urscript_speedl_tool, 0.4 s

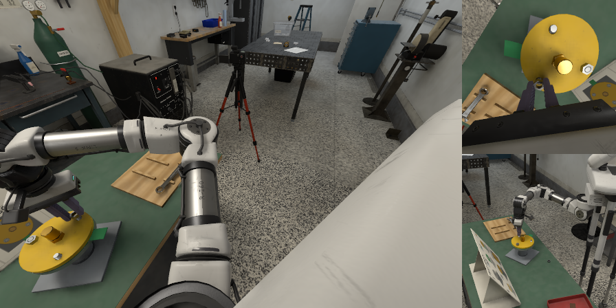R -422 431 229, 0 100 0, -82 0 -57, 18. Base. Camera 574, 0 68 73, 100 0 0

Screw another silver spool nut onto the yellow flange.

speedl(in_tool([-0.001, 0.000, 0.015, 0.00, 0.00, 0.00]), a=5)
rq_move(226)
set_base([0.000, 0.000, 0.000])
